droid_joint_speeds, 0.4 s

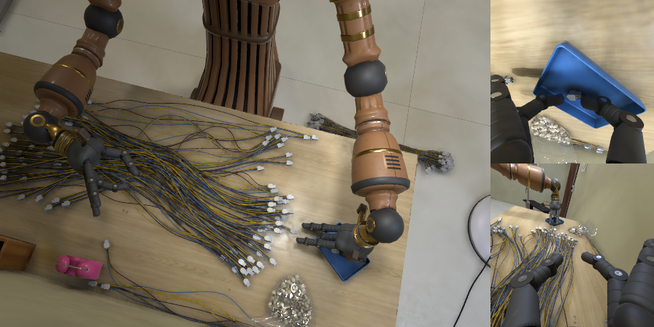R joints 21 8 79 86 -80 -11, 621 -80 177, 23 96 -18, 91 -15 38, 28, tips 0 -24 145, 23 103 129, 0 22 147, -23 103 129. L joints 32 28 56 -141 83 65, 636 462 13, 20 -21 -96, 18 97 -17, 23, tips 0 21 129, 23 -100 131, 0 -19 131, -23 -102 130. Torso joints 749. Camera 790 251 1056, -30 -7 -95, -26 97 1

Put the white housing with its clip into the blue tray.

[0.00, 0.00, 0.00, 0.00, 0.00, 0.00, 0.77, 0.000, 0.000, 0.000, 0.000, 0.000, 0.000, 0.000, 0.000, 0.000, 0.000, 0.000, 0.000, 0.02, 0.05, 0.17, 0.03, 0.17, 0.09, 0.82, 0.000, 0.000, 0.000, 0.000, 0.003, 0.003, 0.000, 0.000, 0.000, 0.000, -0.002, -0.002, 0.000]
